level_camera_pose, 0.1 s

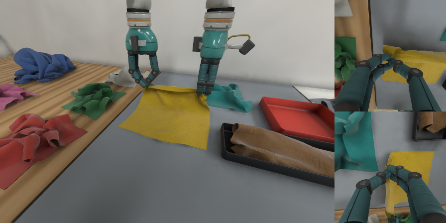R 107 167 315, 0 100 -2, -29 -2 -96, 0, tips 0 -7 146, 12 1 145, -12 5 147. L -71 166 370, -1 100 0, 96 1 -28, 0, tips 0 4 146, 12 -8 148, -12 -2 145. Base. Head 0 38. Camera 248, 0 62 79, 100 0 0
R527542329500600498471498404000t500500500i500500500m500500500 L482541342499600500596501472000t500500500i500500500m500500500 B500500500 E500500

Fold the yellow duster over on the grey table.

R526541326499600496471496405001t500513494i500494497m500488494 L482541339495600498596504471000t500486493i500514494m500507497
